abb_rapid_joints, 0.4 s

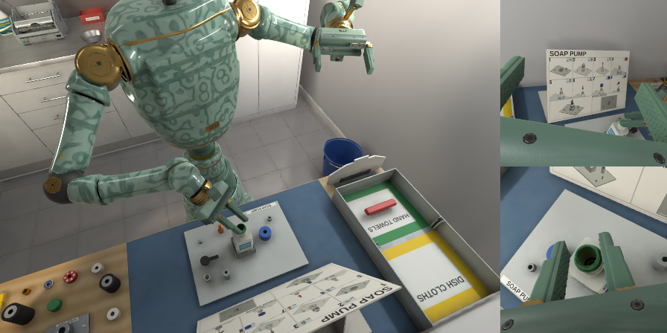R joints 42 49 -61 118 41 -64 -117, 502 -158 1012, 69 31 -65, 40 -92 -1, 31. L joints 42 57 -14 127 -117 54 -7, 487 196 1335, 70 -70 -15, -70 -71 4, 110. Torso joints 433. Base. Camera 796 -340 1670, -51 39 -77, 64 77 -3
T_ROB_R: MoveAbsJ [42.1,48.9,-60.9,118.3,41.5,-64.4,-116.6], vmax, fine, tool0;
T_ROB_R: g_MoveTo 30.6;
T_ROB_L: MoveAbsJ [41.6,57.2,-14.1,127.0,-116.7,54.0,-6.6], vmax, fine, tool0;
T_ROB_L: g_MoveTo 110.0;
Set_torso [432.9];
Set_base [0.0,0.0,0.0];

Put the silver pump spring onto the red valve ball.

T_ROB_R: MoveAbsJ [42.2,50.3,-60.3,119.3,42.2,-65.0,-115.8], vmax, fine, tool0;
T_ROB_R: g_MoveTo 34.6;
T_ROB_L: MoveAbsJ [41.6,57.2,-14.1,127.0,-116.8,54.0,-6.5], vmax, fine, tool0;
